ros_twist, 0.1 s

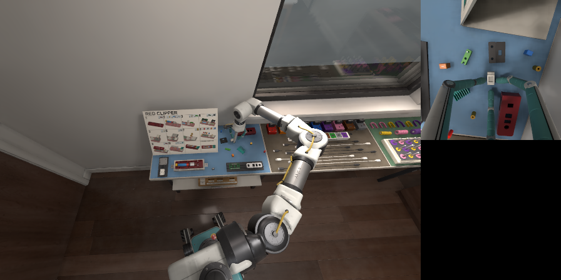R 565 -405 18, 0 0 -100, 76 -65 0, 28, tips 0 -20 199, 18 11 199, -18 11 200. Base. Head -22 60. Camera 101 -36 1010, 46 -19 -87, -38 -92 0

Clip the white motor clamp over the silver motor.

twist: {linear: {x: 0.000, y: 0.000, z: 0.000}, angular: {x: 0.00, y: 0.00, z: 0.00}}
gripper: {position: 0.027}
thumb: {thumb_x: 0.000, thumb_y: 0.026, thumb_z: 0.007}
index: {index_x: -0.019, index_y: -0.015, index_z: 0.000}
middle: {middle_x: 0.024, middle_y: -0.015, middle_z: 0.000}
cmd_vel: {linear: {x: 0.000, y: 0.000}, angular: {z: 0.00}}
head: {pan: 0.00, tilt: 0.00}
